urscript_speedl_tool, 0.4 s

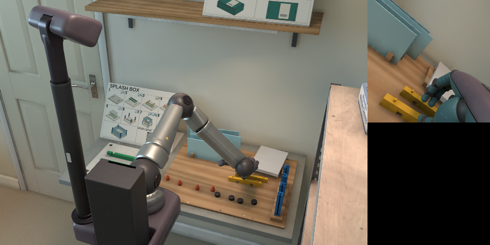R 264 1137 1386, 8 96 26, 29 -27 92, 20, tips 15 29 125, 24 64 125, 6 64 125, -10 40 65, -22 39 59. Base. Camera 1202, 0 53 85, 100 1 0

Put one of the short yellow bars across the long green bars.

speedl(in_tool([0.001, -0.002, 0.008, 0.00, -0.01, -0.01]), a=5)
rq_move(203)
set_thumb([0.000, 0.000, 0.000])
set_index([0.000, 0.000, 0.000])
set_middle([0.000, 0.000, 0.000])
set_ring([0.000, 0.000, 0.000])
set_little([0.000, 0.000, 0.000])
set_base([0.000, 0.000, 0.000])
